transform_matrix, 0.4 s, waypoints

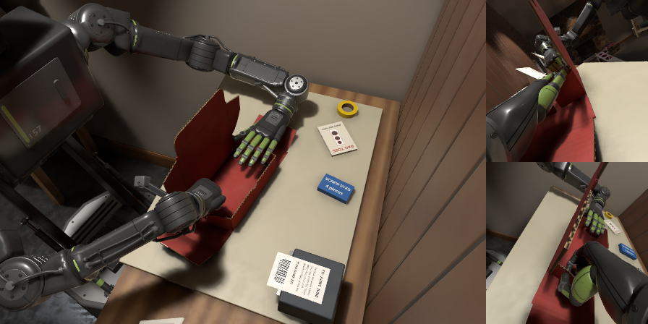R 436 67 48, -21 0 -98, 1 100 0, 0, tips 20 35 106, 20 49 107, 7 45 62, -10 44 57, -22 42 51. L 446 291 7, -9 -55 -83, -7 83 -55, 29, tips 57 -104 73, 27 -144 97, 4 -153 102, -18 -144 97, -39 -122 86. Base. Camera 809 -256 895, -34 47 -81, 84 54 -3
right matrix: -0.978 0.010 -0.206 0.436 0.010 1.000 0.003 0.067 0.206 0.001 -0.978 0.048; gripper: 0.000; thumb: 0.020 0.035 0.106; index: 0.020 0.049 0.107; middle: 0.007 0.045 0.062; ring: -0.010 0.044 0.057; little: -0.022 0.042 0.051
left matrix: -0.993 -0.068 -0.093 0.446 -0.005 0.833 -0.553 0.291 0.115 -0.549 -0.828 0.007; gripper: 0.029; thumb: 0.057 -0.104 0.073; index: 0.027 -0.144 0.097; middle: 0.004 -0.153 0.102; ring: -0.018 -0.144 0.097; little: -0.039 -0.122 0.086
base: 0.000 0.000 0.000

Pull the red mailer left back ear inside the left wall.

right matrix: -0.979 0.006 -0.204 0.449 0.006 1.000 0.005 0.057 0.204 0.003 -0.979 0.118; gripper: 0.002; thumb: 0.020 0.030 0.107; index: 0.019 0.056 0.107; middle: 0.007 0.045 0.063; ring: -0.010 0.044 0.058
left matrix: -0.987 -0.093 -0.130 0.443 -0.009 0.843 -0.539 0.291 0.160 -0.531 -0.832 -0.006; gripper: 0.031; thumb: 0.057 -0.103 0.076; index: 0.027 -0.143 0.097; middle: 0.004 -0.152 0.102; ring: -0.018 -0.144 0.098; little: -0.041 -0.115 0.091
